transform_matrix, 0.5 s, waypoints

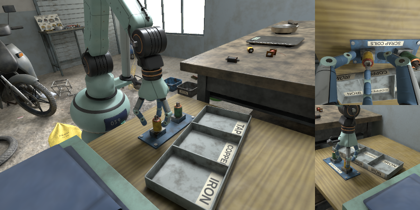R 421 -72 69, -1 0 -100, 51 86 -1, 57, tips 0 -40 147, 30 17 146, -30 17 146. Base. Camera 805 -426 407, -64 61 -48, 72 69 -8
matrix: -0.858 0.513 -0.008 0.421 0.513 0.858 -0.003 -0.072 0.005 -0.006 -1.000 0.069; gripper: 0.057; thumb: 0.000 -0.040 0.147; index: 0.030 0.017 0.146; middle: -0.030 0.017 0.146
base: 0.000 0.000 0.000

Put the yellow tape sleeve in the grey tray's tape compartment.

matrix: -0.859 0.511 -0.005 0.421 0.511 0.859 -0.003 -0.073 0.003 -0.005 -1.000 0.058; gripper: 0.056; thumb: 0.000 -0.036 0.146; index: 0.031 0.018 0.147; middle: -0.031 0.018 0.147
